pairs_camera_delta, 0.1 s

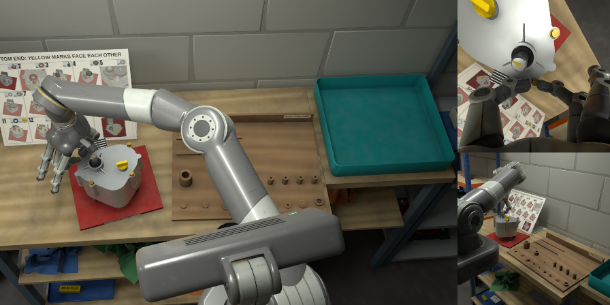R -424 16 1489, -4 54 84, -65 62 -44, 10, tips 0 -17 158, 30 108 169, 0 16 160, -30 108 170. Base. Camera 1441, 4 -54 -84

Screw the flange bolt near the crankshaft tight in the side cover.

position x=+0 y=+1 z=+0 rotation rx=+1.0 ry=-13.0 rz=-20.1 grip=+2 thumb thumb_x=+0 thumb_y=-1 thumb_z=+0 index index_x=+0 index_y=+3 index_z=-2 middle middle_x=+0 middle_y=+0 middle_z=+0 ring ring_x=+0 ring_y=+3 ring_z=-2 | base forward=+0 left=+0 turn_left=+0.0
